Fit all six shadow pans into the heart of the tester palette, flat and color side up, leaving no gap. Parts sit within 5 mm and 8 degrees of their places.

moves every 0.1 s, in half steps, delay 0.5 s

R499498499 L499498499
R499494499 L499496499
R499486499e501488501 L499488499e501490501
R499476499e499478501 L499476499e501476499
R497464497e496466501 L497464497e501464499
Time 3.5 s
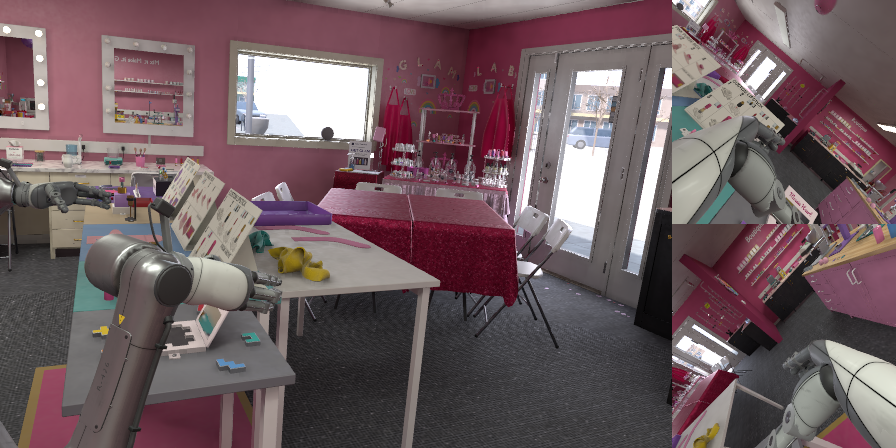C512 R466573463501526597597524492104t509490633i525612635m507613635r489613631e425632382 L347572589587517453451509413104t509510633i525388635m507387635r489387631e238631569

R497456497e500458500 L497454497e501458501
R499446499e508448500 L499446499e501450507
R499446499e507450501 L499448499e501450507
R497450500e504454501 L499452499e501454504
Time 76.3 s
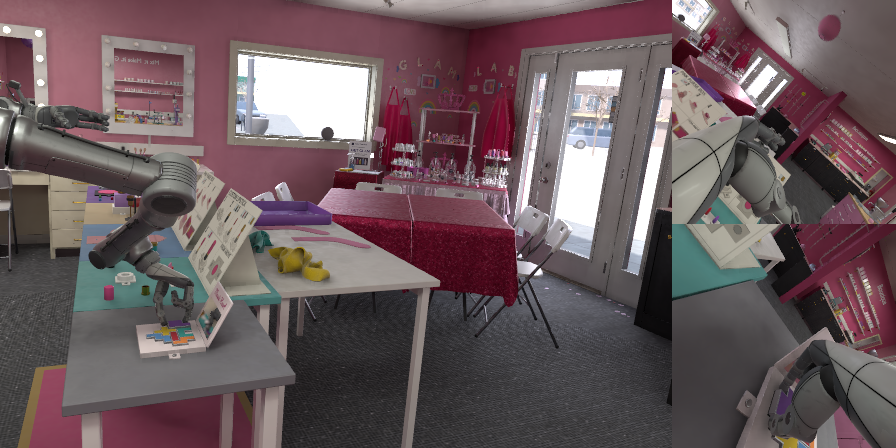C512 R411640572515593466594496533023t513519634i516569636m507548572r489546564e421546517 L326524639587517453451509413104t509510633i525388635m507387635r489387631e217584620

Rt500499500i500500499
Rr500500501
Rm500500501
Rt500501500
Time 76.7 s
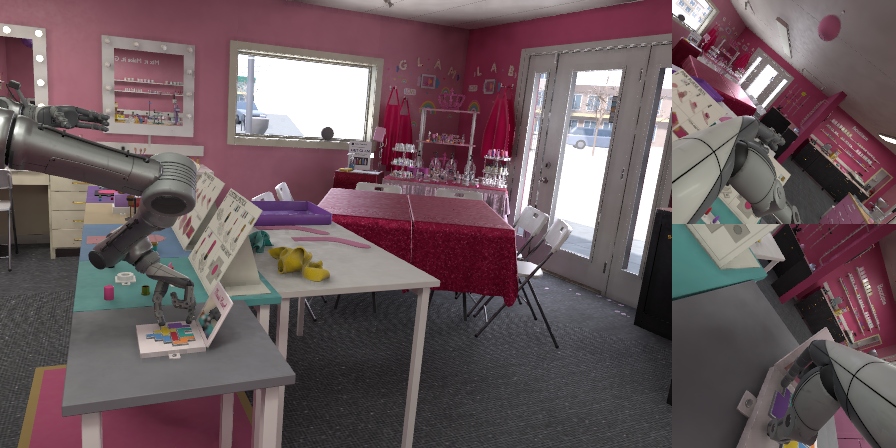C512 R411640572515593466594496533034t512513634i516580636m507546577r489544569e421546517 L326524639587517453451509413104t509510633i525388635m507387635r489387631e217584620

hold
hold
Rt500501500
Rt500502500
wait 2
Rt501503500
hold
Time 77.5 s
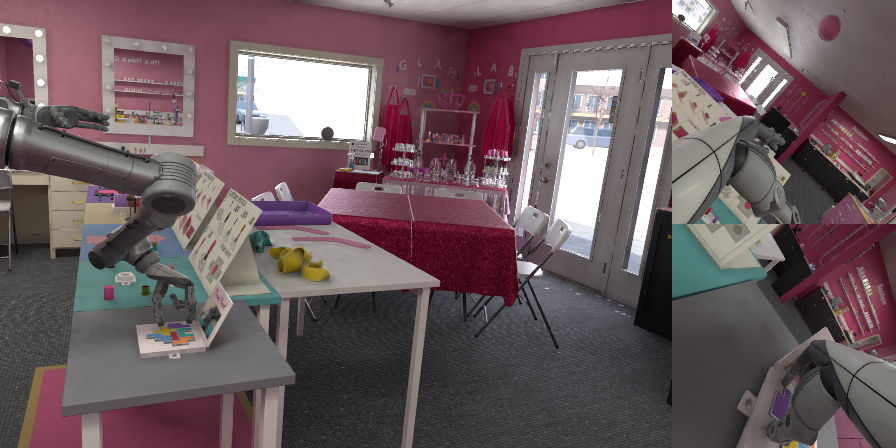C512 R411640572515593466594496533032t513514634i516580635m507547580r489543571e421546517 L326524639587517453451509413104t509510633i525388635m507387635r489387631e217584620

hold
hold
Rt501503500
hold
Rt501504500
hold
hold
hold
hold
hold
hold
Rt501504500
hold
hold
hold
hold
hold
Rt501505500
hold
hold
hold
hold
hold
Rt501502500
hold
hold
Rt500501500
hold
hold
hold
hold
Rt500501500
Rt500500499
Rt500499500
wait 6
Rt500499500
hold
hold
hold
Rt500499500
R500496494t499492500i500506500
R503478491500498500500t498487500i500509500
R510458479500494500500t498488500i500510500
R523444445500484500500t499496500e538444450
R540440413500474500500t500501500e551428413
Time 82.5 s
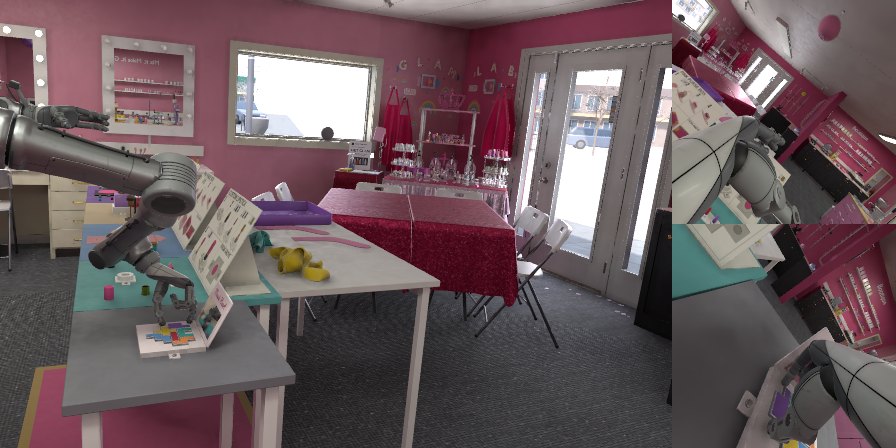C512 R411640572515593466594496532032t513515634i516580635m507547580r489543571e421546517 L326524639587517453451509413104t509510633i525388635m507387635r489387631e217584620

R550442395500460503500t501504500e554422379
R551448393500450503500e546424355
R553452400499440504500t501503500e532420341
R553456406499432504500t501503500e515426322
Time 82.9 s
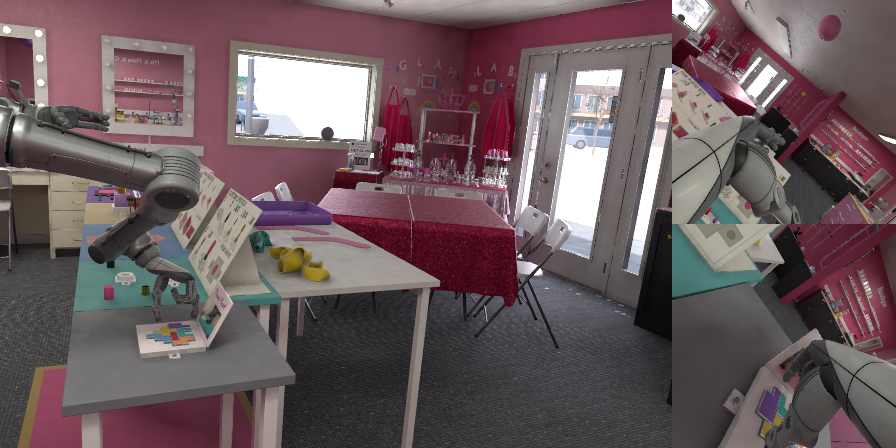C512 R413632566518593467592496538049t511503634i516590635m507547580r489543571e426539511 L326524639587517453451509413104t509510633i525388635m507387635r489387631e217584620

R553462409499428504500t501503500e495442299
R550468409499432504500t501503500e474452307
R542476415499442504500e461462336
R526484428500454503500e459476376
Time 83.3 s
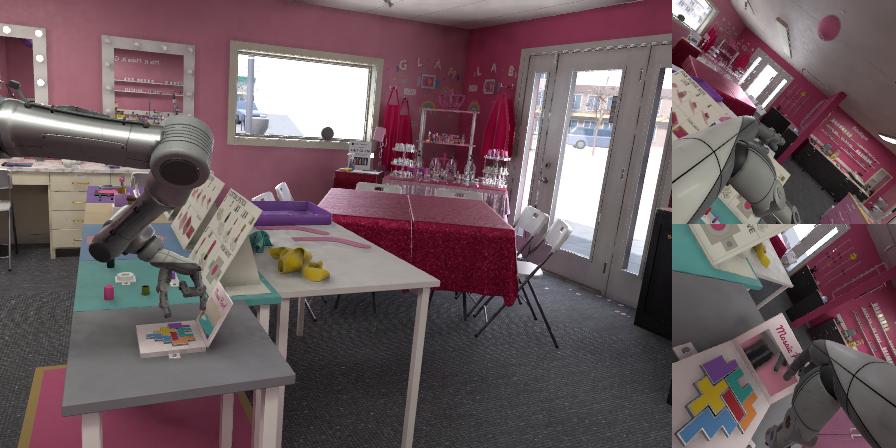C512 R426620544528593477569498572045t511507634i516591635m507547580r489543571e435523482 L326524639587517453451509413104t509510633i525388635m507387635r489387631e217584619

R514490449500472503500
R505494469500486503500
R501498484499494501500
R500500494500498500500
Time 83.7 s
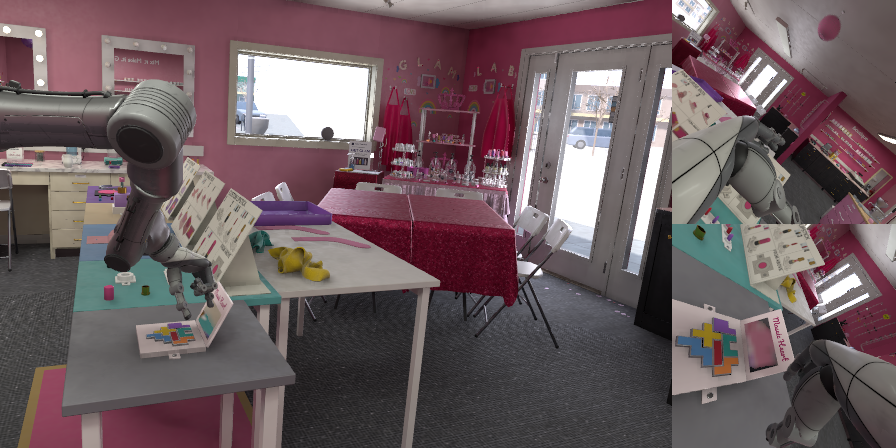C512 R435614528533594488533500594042t512510634i516591635m507547580r489543571e431512444 L326524639587517453451509413104t509510633i525388635m507387635r489387631e217584619

R499498499
hold
hold
hold
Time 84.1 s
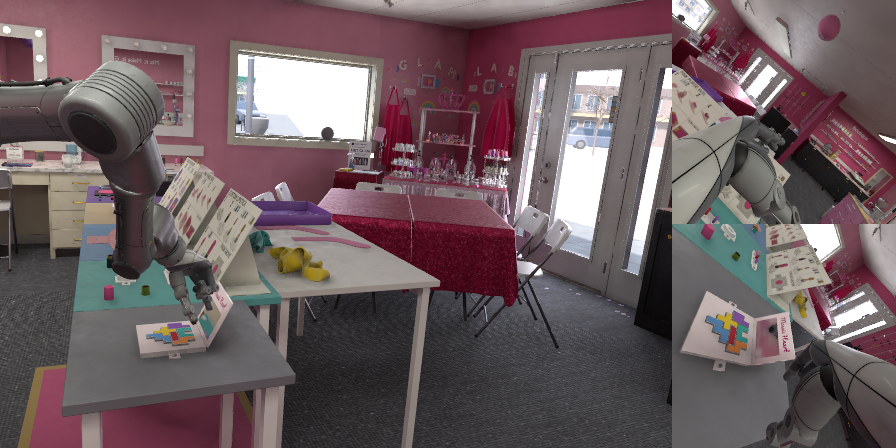C512 R437613521534594493520500598042t512510634i516591635m507547580r489543571e427509433 L326524639587517453451509413104t509510633i525388635m507387635r489387631e217584620

R499500501
hold
hold
hold
hold
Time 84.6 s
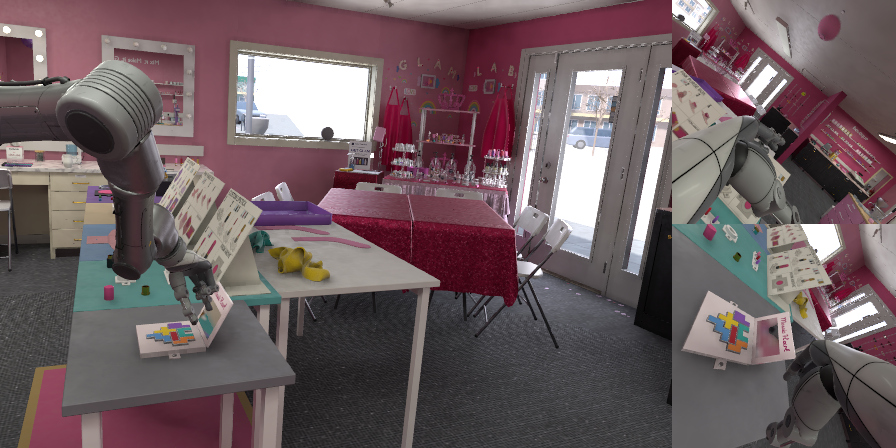C512 R437613521534594493520500598042t512510634i516591635m507547580r489543571e427509432 L326524639587517453451509413104t509510633i525388635m507387635r489387631e217584620

hold
hold
hold
hold
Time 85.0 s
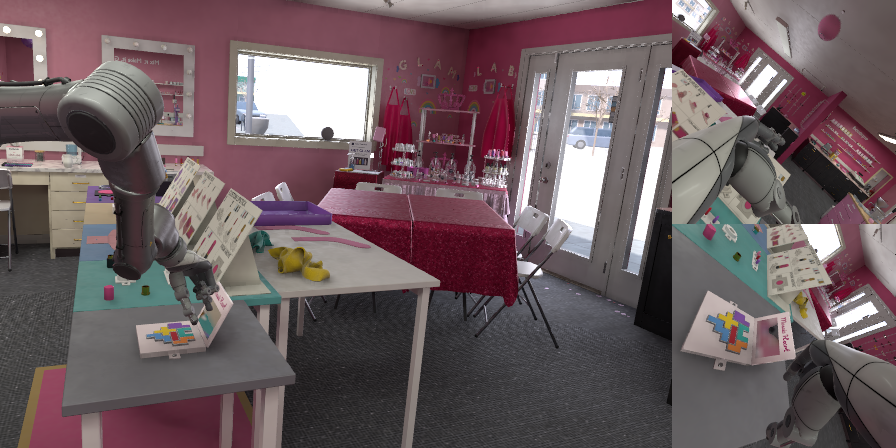C512 R437613521534594493520500598042t512510634i516591635m507547580r489543571e427510433 L326524639587517453451509413104t509510633i525388635m507387635r489387631e217584620

hold
hold
hold
hold
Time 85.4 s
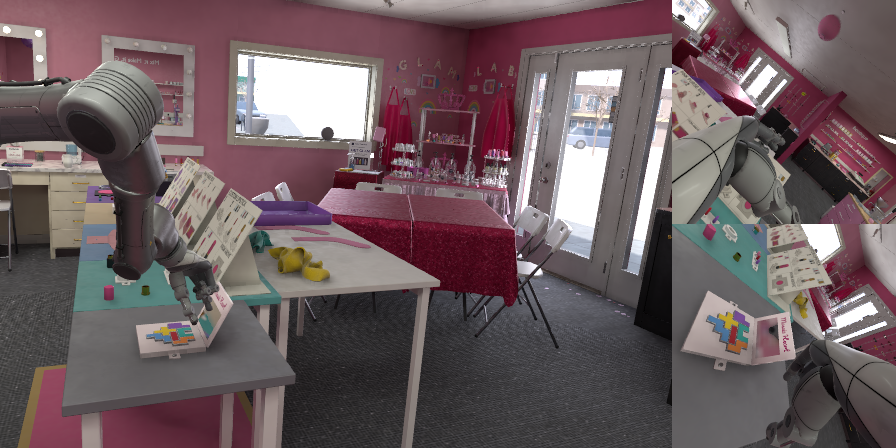C512 R437613521534594493520500598042t512510634i516591635m507547580r489543571e427510433 L326524639587517453451509413104t509510633i525388635m507387635r489387631e217584620

hold
